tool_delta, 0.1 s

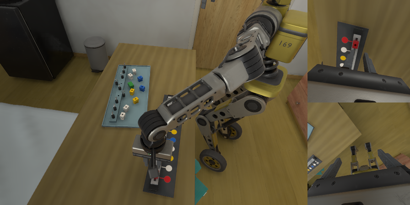R 287 341 1027, 0 100 0, 59 0 81, 110. L 3 577 265, 0 100 0, -98 0 21, 28. Base. Camera 641, 1 73 68, 100 -1 0

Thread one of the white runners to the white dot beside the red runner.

R500500500 L467529500500500501500 B500500500
